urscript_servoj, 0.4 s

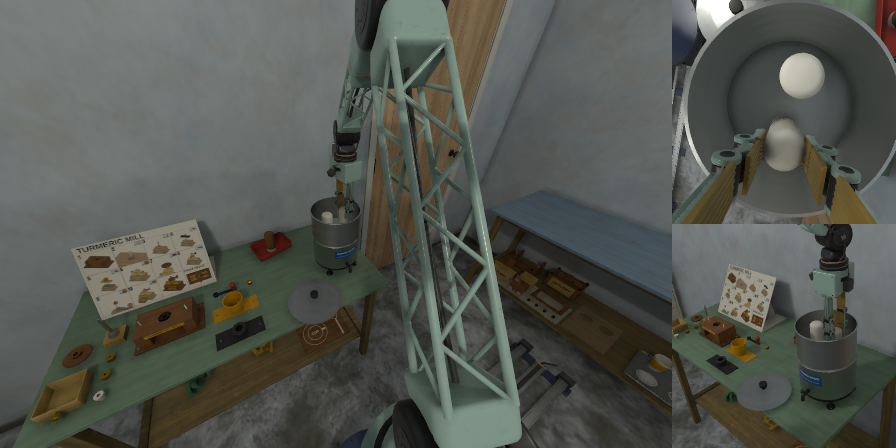R joints 19 37 95 0 48 66, 797 -265 1041, 0 0 -100, 100 9 0, 48. Torso joints 143. Camera 58 169 1588, 71 -38 -59, -47 -88 0
servoj([0.3318, 0.6521, 1.6497, -0.0044, 0.8379, 1.1507])
rq_move(185)
set_torso([0.143])

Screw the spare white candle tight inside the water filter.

servoj([0.3320, 0.6514, 1.6518, 0.0014, 0.8369, 1.8400])
rq_move(201)
